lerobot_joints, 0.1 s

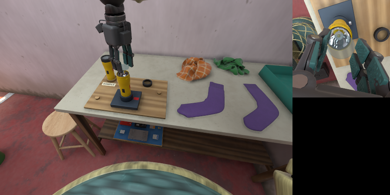R joints 129 13 80 103 -53 -82 28, 552 167 230, 1 0 -100, 83 -55 0, 46. Torso joints 435. Camera 130 12 485, 69 9 -72, 14 -99 0
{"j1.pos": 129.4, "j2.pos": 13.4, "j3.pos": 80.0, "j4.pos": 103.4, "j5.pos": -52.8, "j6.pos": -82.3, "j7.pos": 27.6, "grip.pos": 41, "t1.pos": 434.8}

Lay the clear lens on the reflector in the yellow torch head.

{"j1.pos": 129.2, "j2.pos": 12.8, "j3.pos": 80.1, "j4.pos": 103.1, "j5.pos": -52.4, "j6.pos": -82.0, "j7.pos": 27.5, "grip.pos": 37, "t1.pos": 434.9}
